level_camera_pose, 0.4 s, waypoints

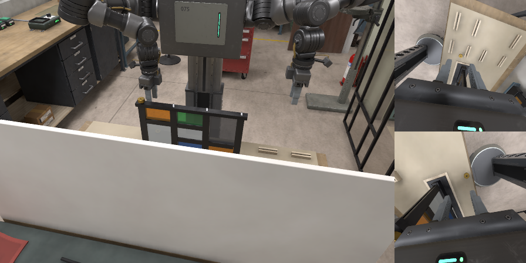R -181 643 1041, 0 100 0, 29 0 96, 46. L 353 539 891, 0 100 0, -15 0 -99, 40. Base. Camera 1722, 1 62 79, 100 -1 0
R455661510500600500529500596046 L588635473500600500485500401040 B500500500

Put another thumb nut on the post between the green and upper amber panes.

R456701518500600500520500598046
